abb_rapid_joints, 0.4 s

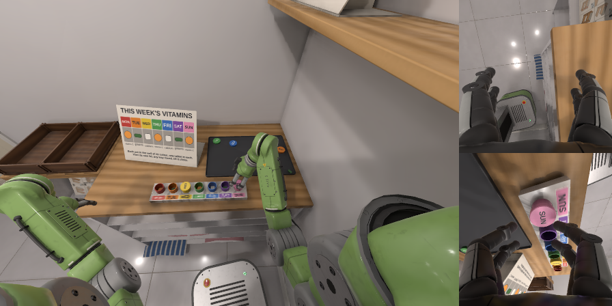R joints 0 -17 56 87 136 155 -31, 471 -116 86, 15 33 -93, -91 41 0, 58, tips 19 -37 146, 18 37 147, -18 36 147, -18 -37 146. L joints 40 -24 81 66 117 139 -114, 383 503 113, 8 27 -96, 96 -29 0, 126, tips 18 74 147, 18 -74 147, -18 -74 147, -18 74 147. Torso joints 712. Base. Camera 108 -14 696, 64 -12 -76, -19 -98 0
T_ROB_R: MoveAbsJ [0.4,-17.2,56.5,86.9,135.6,154.9,-31.1], vmax, fine, tool0;
T_ROB_R: g_MoveTo 57.9;
T_ROB_R: Set_thumb [18.5,-37.0,146.4];
T_ROB_R: Set_index [18.4,37.0,146.6];
T_ROB_R: Set_middle [-18.4,36.3,146.7];
T_ROB_R: Set_ring [-18.4,-36.8,146.1];
T_ROB_L: MoveAbsJ [40.2,-24.0,80.5,65.9,117.5,139.2,-114.2], vmax, fine, tool0;
T_ROB_L: g_MoveTo 126.1;
T_ROB_L: Set_thumb [18.4,74.0,146.6];
T_ROB_L: Set_index [18.4,-74.1,146.5];
T_ROB_L: Set_middle [-18.4,-74.1,146.5];
T_ROB_L: Set_ring [-18.4,74.1,146.5];
Set_torso [712.1];
Set_base [0.0,0.0,0.0];

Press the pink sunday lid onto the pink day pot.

T_ROB_R: MoveAbsJ [1.8,-11.5,49.8,85.1,140.2,149.4,-28.7], vmax, fine, tool0;
T_ROB_R: g_MoveTo 58.5;
T_ROB_R: Set_thumb [18.5,-37.7,146.4];
T_ROB_R: Set_index [18.4,37.2,146.6];
T_ROB_R: Set_middle [-18.4,36.6,146.8];
T_ROB_R: Set_ring [-18.4,-37.1,146.1];
Set_base [-0.1,0.0,0.0];
